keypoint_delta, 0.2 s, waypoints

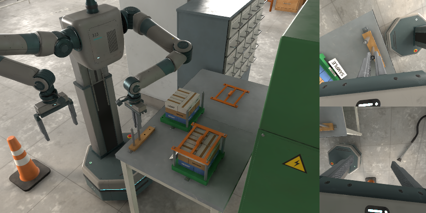R -475 787 883, 0 100 0, -71 0 -71, 128. L -160 951 1074, 1 100 -1, -66 1 75, 13. Base. Camera 1070, -3 61 79, 100 4 0

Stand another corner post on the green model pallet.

R500500500500500500500500500 L502474502509500492492500510 B500500500
